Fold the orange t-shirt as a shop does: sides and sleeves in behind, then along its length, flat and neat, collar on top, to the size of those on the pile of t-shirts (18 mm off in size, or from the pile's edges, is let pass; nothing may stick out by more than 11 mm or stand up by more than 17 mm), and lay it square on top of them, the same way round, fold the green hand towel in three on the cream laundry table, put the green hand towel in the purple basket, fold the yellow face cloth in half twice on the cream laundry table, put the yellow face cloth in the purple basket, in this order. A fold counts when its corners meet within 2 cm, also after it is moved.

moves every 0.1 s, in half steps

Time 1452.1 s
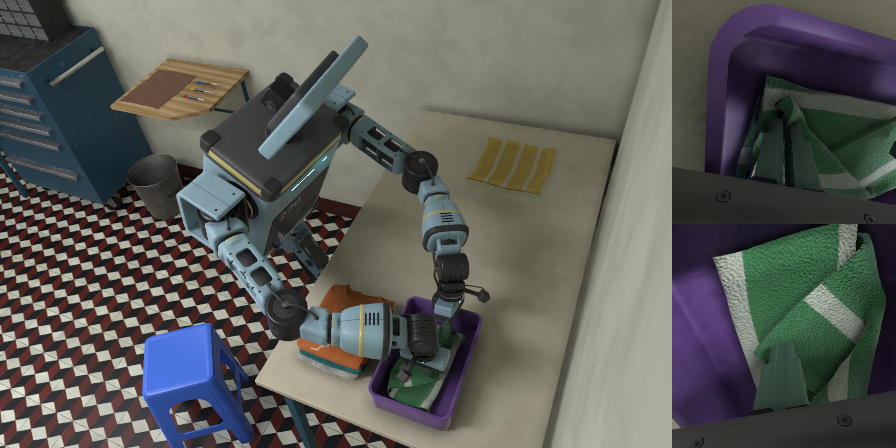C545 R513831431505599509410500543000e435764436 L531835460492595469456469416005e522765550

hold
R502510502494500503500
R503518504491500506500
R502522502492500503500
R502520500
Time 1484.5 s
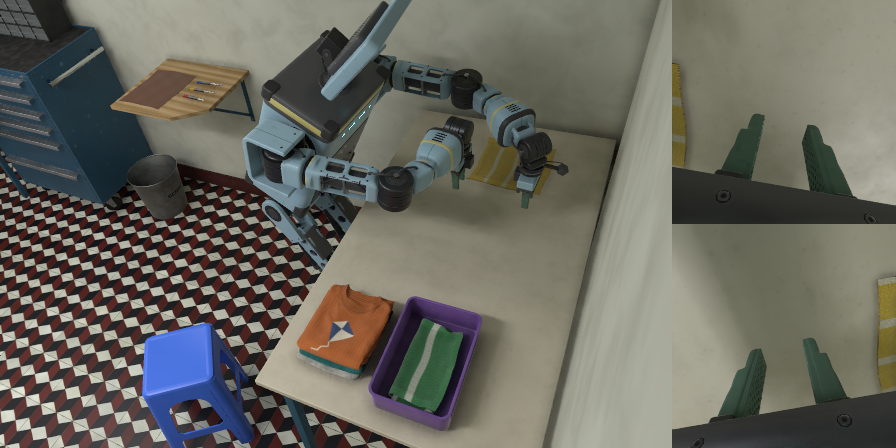C545 R556814592503600504549495587036e504759531 L605814563503600504452505413037e566750628

B498534505
B498531505
B498529505
B498527504
B499525504
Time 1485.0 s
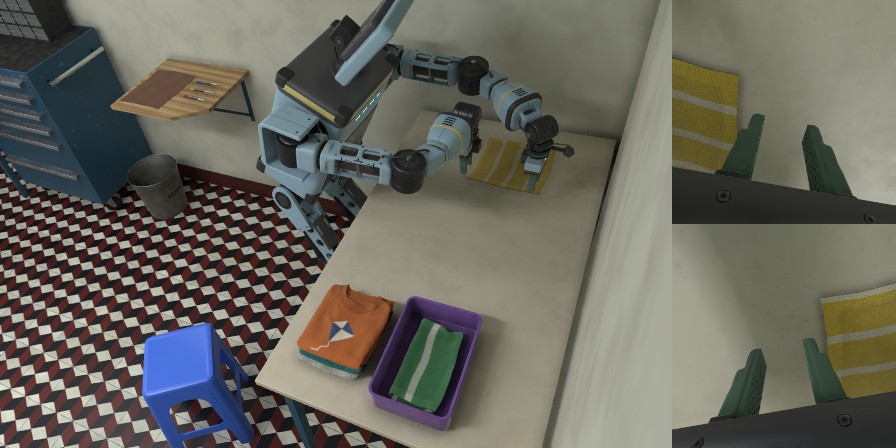C545 R565814609503600504547495588036e514759547 L614814581503600504453505412037e574750645

B499522503
B499519503
B499516502
B499512502
B500509502
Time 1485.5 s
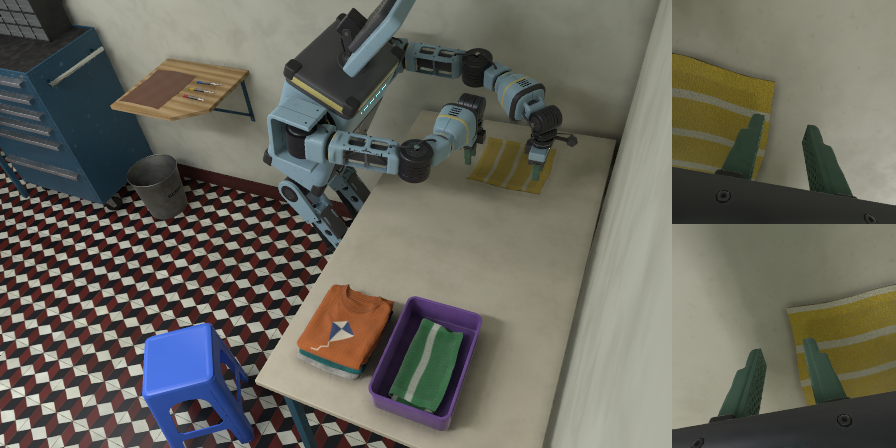C545 R570814619502600504546495589036e519759556 L619814592503600504454505411037e578750655

B500506501
hold
hold
hold
R500506500 L500506500
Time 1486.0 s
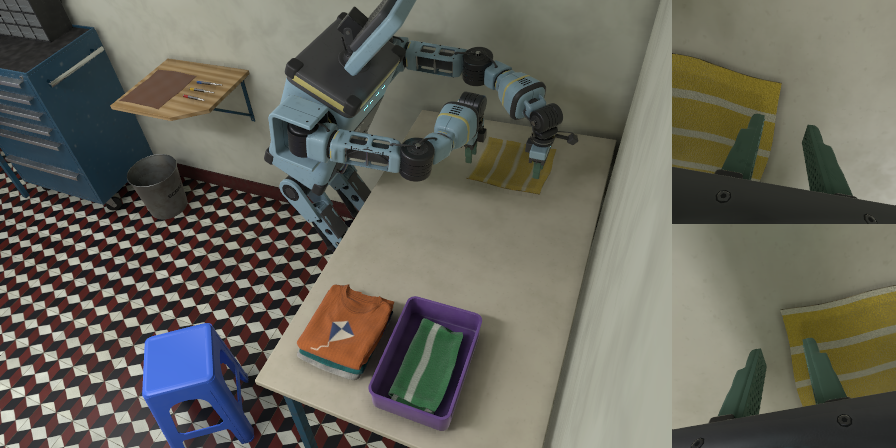C545 R570814620503600504546495589036e520759558 L620814593503600504454505411037e579750656

R500516502 L503516504
R501524504 L505526505
R501530506 L505530505
R501536506502500500500 L505534505502500500500
R501538506 L505538507
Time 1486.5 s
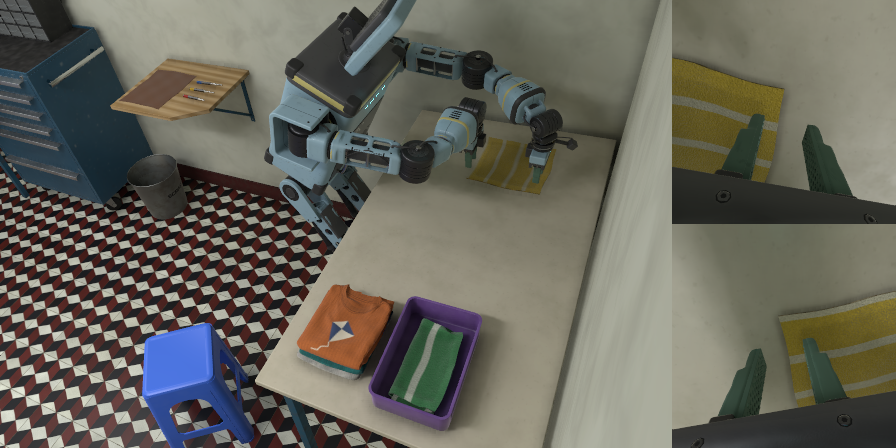C545 R570821622503600505546494589036e520762559 L621821595503600505454506411037e579753656

R501540504 L505542507
R501540506502500498500 L508540509
R501536504 L505536507500502498500
R501532504502502500500 L505532505502502498500
R501524504 L505524503
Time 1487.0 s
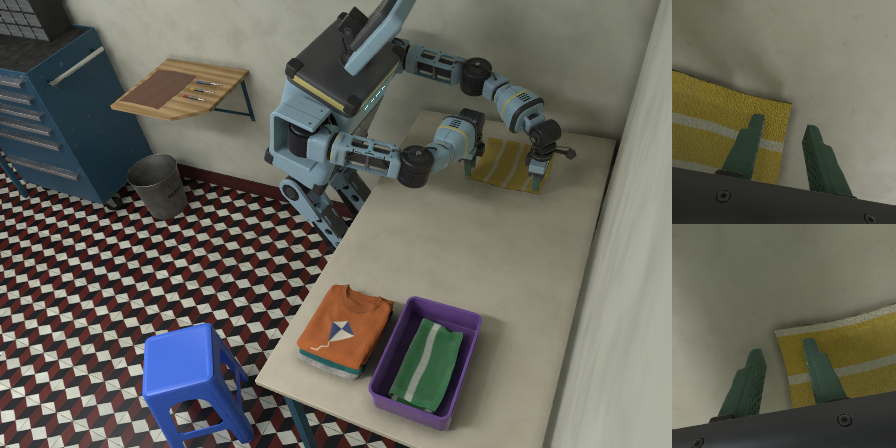C545 R571831623503600506546493588036e519768560 L622831597504600506453507412037e578759655

R500518502 L503518504
R502510502 L500510502
hold
L500500500
hold
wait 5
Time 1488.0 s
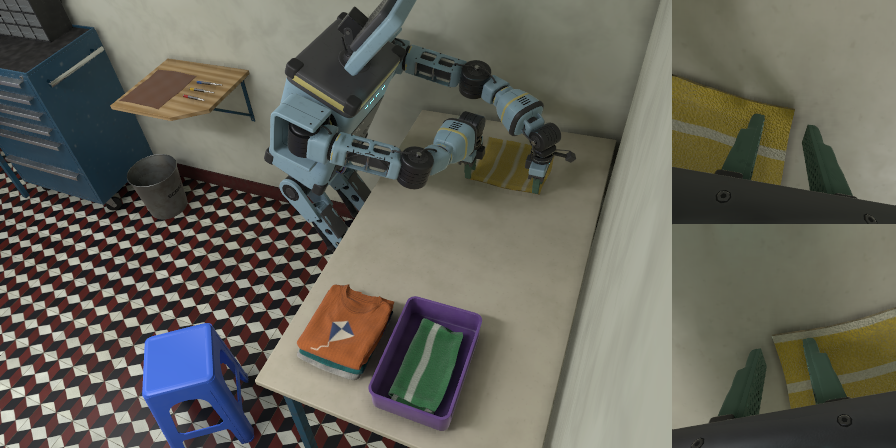C545 R571834623503600506547493588036e519769561 L623833597504600506453507412037e577760654

R502510500 L502508502
R504518501 L504518501
R502522502 L502522502
R500520500 L500520500
R500514500 L500514500
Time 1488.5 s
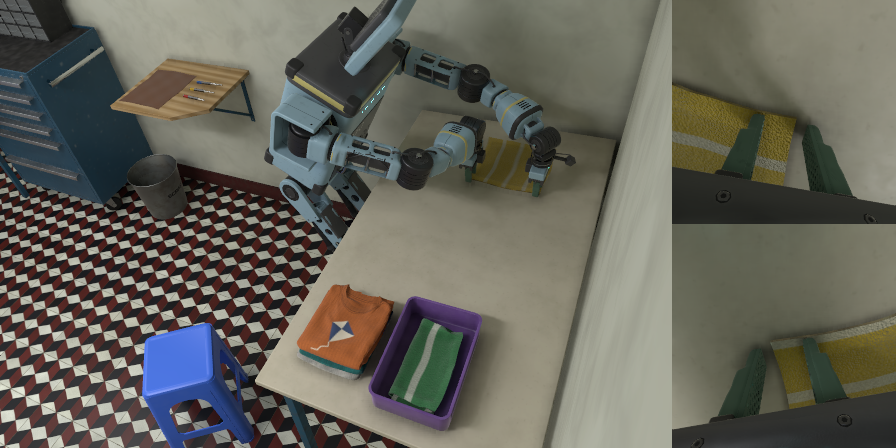C545 R571838623503600506547493588036e519771562 L623838597504600506453507412037e576763653

R500508500 L500510500
L500506500
R500502500
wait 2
R500502500500500500496 L500502500500500500494
R500502500502500500490 L500502500500500500489
